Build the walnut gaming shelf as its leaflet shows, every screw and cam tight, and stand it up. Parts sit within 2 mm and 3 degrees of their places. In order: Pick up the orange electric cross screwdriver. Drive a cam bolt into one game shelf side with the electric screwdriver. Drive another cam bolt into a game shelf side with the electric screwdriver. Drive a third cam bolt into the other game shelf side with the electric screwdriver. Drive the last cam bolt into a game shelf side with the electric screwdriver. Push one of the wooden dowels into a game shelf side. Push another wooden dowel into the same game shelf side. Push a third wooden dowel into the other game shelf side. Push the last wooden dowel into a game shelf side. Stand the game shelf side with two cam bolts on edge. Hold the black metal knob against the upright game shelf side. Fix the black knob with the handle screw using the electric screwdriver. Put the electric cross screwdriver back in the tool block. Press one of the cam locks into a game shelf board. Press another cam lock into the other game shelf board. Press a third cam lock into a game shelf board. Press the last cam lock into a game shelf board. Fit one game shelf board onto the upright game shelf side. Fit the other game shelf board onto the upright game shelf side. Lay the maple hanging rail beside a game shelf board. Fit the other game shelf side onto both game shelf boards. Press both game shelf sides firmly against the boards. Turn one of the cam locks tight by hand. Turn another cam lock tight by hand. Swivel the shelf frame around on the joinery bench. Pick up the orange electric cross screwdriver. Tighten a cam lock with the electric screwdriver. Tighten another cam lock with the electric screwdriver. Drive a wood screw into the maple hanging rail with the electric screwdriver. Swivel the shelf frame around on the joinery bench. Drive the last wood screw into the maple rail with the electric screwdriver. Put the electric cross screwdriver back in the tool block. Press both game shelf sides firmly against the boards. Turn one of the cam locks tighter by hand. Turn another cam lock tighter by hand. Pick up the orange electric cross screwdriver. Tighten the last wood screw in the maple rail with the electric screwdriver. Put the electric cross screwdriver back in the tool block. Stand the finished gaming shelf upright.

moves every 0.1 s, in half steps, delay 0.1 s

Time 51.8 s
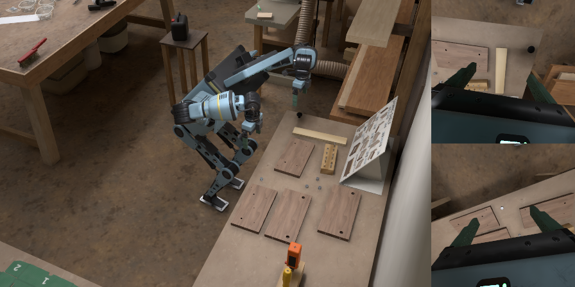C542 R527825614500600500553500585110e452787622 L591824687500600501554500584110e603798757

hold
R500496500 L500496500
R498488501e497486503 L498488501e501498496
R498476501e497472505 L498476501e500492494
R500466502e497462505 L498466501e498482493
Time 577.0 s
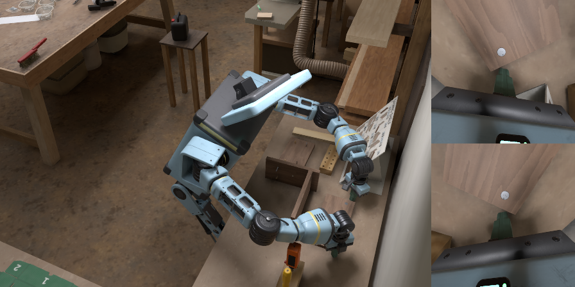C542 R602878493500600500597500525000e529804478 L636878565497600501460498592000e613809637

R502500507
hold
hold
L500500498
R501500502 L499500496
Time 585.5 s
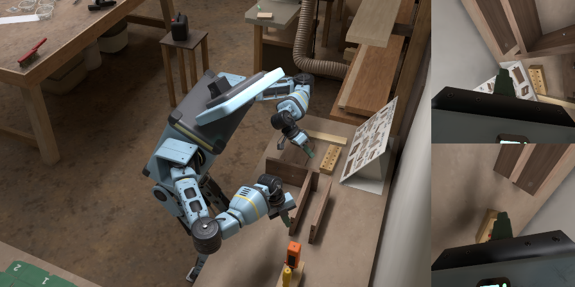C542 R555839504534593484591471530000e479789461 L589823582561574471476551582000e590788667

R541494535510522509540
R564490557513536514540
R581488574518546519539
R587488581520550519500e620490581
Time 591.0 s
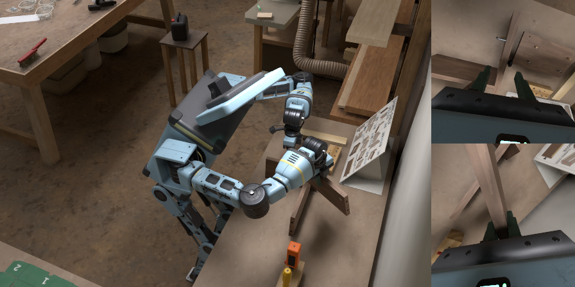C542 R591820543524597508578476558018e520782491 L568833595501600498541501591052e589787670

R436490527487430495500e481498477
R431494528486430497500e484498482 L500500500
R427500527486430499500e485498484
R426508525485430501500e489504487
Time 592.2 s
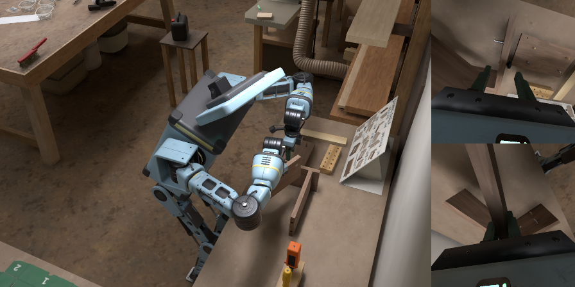C542 R544837557506600505430500571018e514790482 L567833596500600499542501591052e589788670

R451598504488442507500
R465586501492456506500e500540502
R479566501497474503500e498530501
R490544500500490502500e497524503
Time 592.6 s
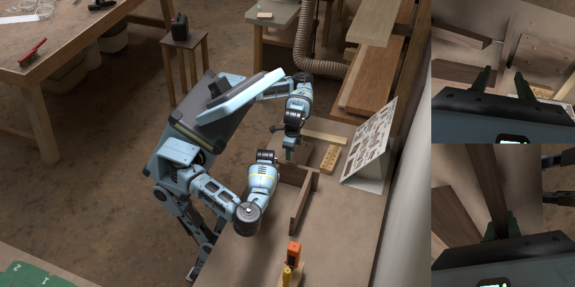C542 R536856557501600500410500544018e514799483 L567833596500600499542501591052e589788670

R498526501e499516504
R500512500500500500500e500506502
R500504500
R500502500
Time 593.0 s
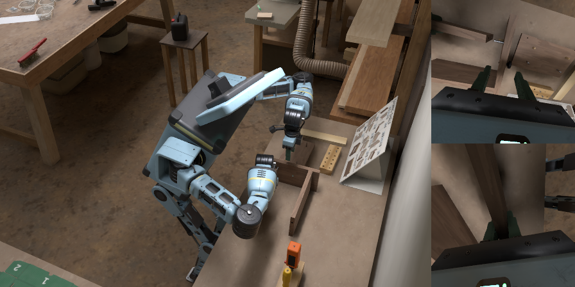C542 R535860557500600500410500543018e514801484 L567833596500600499542501591052e589788670

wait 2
L493514502
L486530505
L482548508502498500500
L479560509
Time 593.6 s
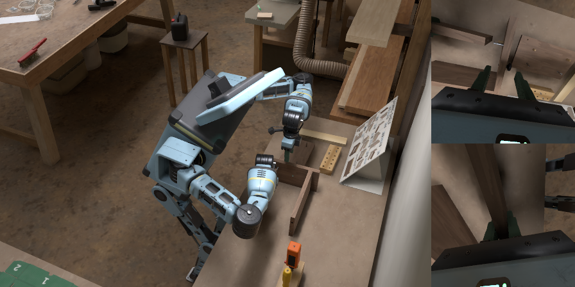C542 R535860557500600500410500543018e514801484 L566837597500600499542501591052e589790670

L486566505e499530506
L495562503
L500556500
L500552500
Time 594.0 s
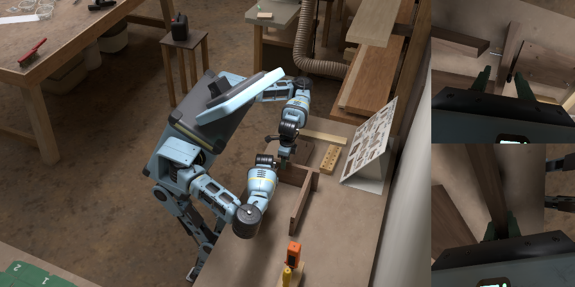C542 R535860557500600500410500543018e514801484 L563850598499600500542500591052e589796671

L500538500
L500522500
hold
hold
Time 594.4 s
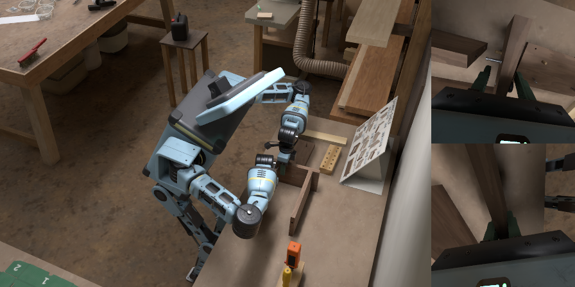C542 R535860557500600500410500543018e514801484 L563859598499600500542500591052e588801671

L502500499500500498460
L500500498500500498460
L500500500500500500460
L500500500500500500464
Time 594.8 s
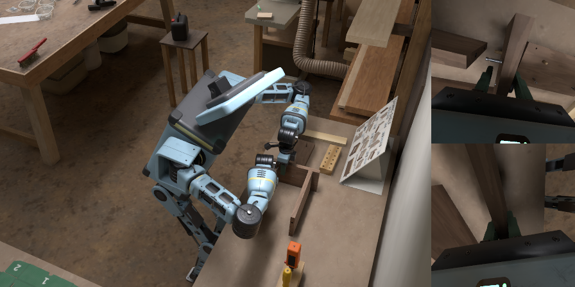C542 R535860557500600500410500543018e514801484 L563859598500600500542500591036e588801671

L500500500
L500500500500500500500
hold
hold
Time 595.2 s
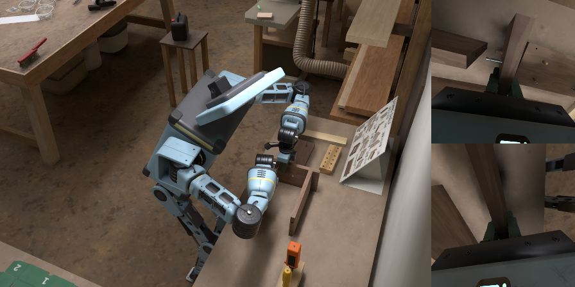C542 R535860557500600500410500543018e514801484 L563859598500600500542500591018e588801671

R507502504500498500500
R513502507500496500500
R516502512
R515502516500498498500
R513502516500498498500
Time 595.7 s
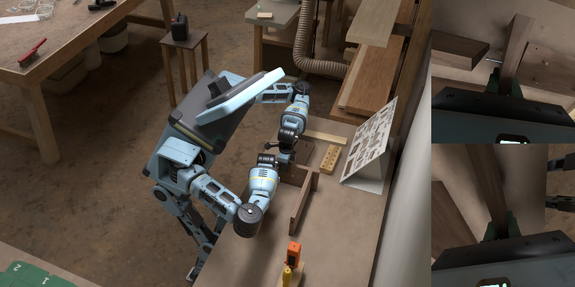C542 R538860559500600500409500541018e516801486 L563859598500600500541500591018e588801671

R511502515
R507502512
R504502507
hold
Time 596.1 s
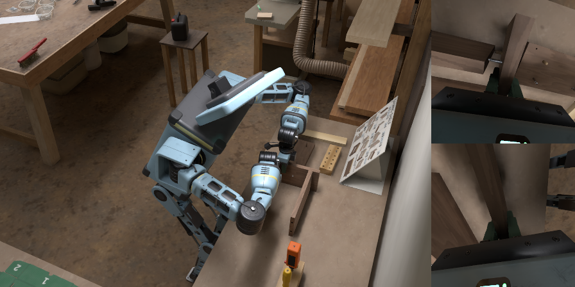C542 R539860562500600500408500540018e518802488 L563859598500600500541500591018e588801671

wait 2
R503502505
R504502509
R505502512
R507502514
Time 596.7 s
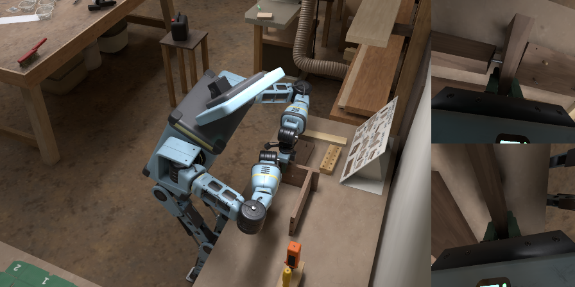C542 R540860563500600500408500540018e519802489 L563859598500600500541500591018e588801671

R509502515
R508502516
R508502516
hold
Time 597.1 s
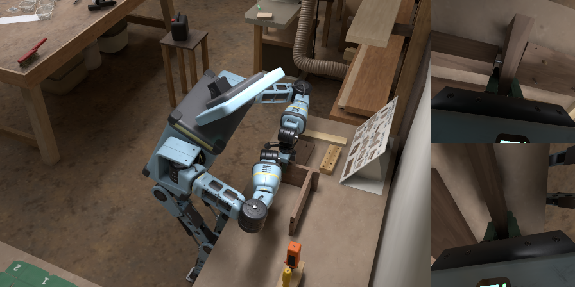C542 R540860564499600500408499540018e519802490 L563859598500600500542500591018e588801672

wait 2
R505502505
R501502502
R500502498
R500502494
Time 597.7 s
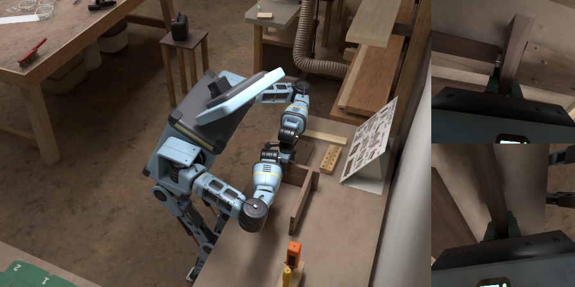C542 R541860565499600500409499540018e520802491 L563859598500600500542500591018e588801672

hold
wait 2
R500498500500500500500
hold
hold
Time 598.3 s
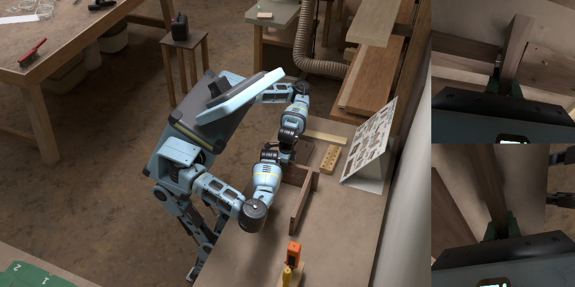C542 R540860564499600501408499540018e519802490 L563859598500600500541500591018e588801671

hold
R500500500500500500520 L500500498500500500520
hold
L500500500
hold
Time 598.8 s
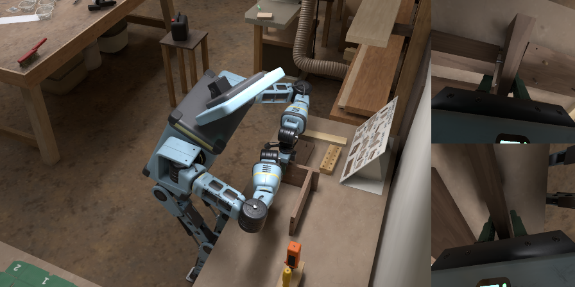C542 R540860564499600501408499540038e519802490 L563859598500600500541500591038e588801671

hold
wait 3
R500500500500500498500
hold
hold
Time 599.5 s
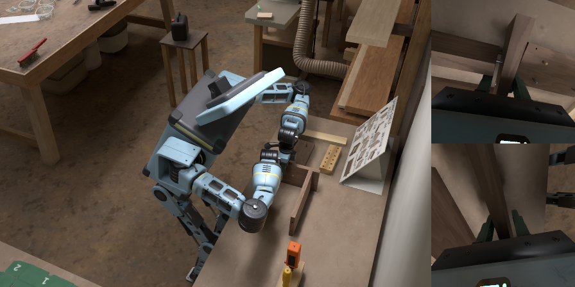C542 R540860564500600501408500540038e519802490 L563859598500600500541500591038e588801671

R498486500498500500500 L500482500
R499468498 L500460500
R500446498 L500436498
R499428498 L500424500
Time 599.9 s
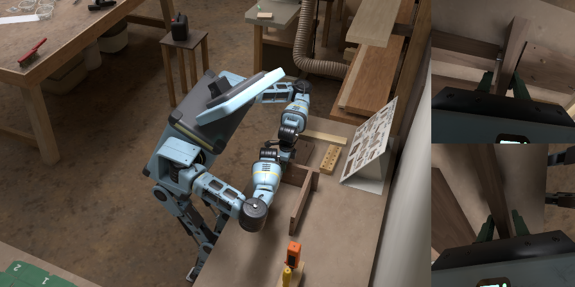C542 R540855564500600500408500540038e520798490 L563853598500600500541500591038e589797671

R497424497502504500500 L498428501497492503500
R497432495504512501462 L497444505490480508462
R493460488510532500500 L496474507480462514500
R487486478516554500500e460502453 L495498511474448520500e476512579
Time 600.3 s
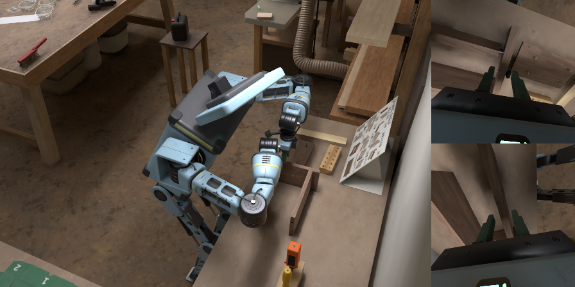C542 R540839563501600502412499547024e518792487 L563839598497600494531507595022e588793677

R486500472520564501500e448512446 L495510511471440526500e467518591
R487500470522566501500e443516447 L495510511472440530500
R486500472522566501500e441518448 L495510513475442535500
R488500472522566503500e438518452 L495508513476442537500
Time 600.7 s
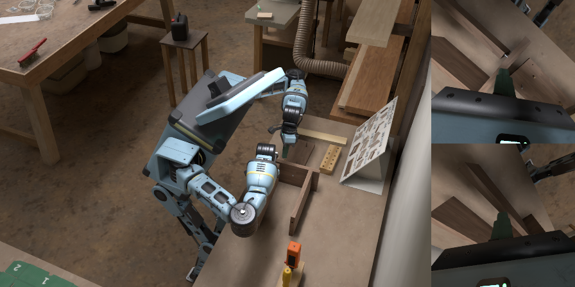C542 R537839558504599515438490578000e509794478 L562841601486595473490526596000e582796692

R489500470523564506500e434516457 L495506513478444540500
R487500470525564508500 L495506513479446542500
R486498472526564511500 L494506515480450549500
R486498472526562513500 L496504516481452551500
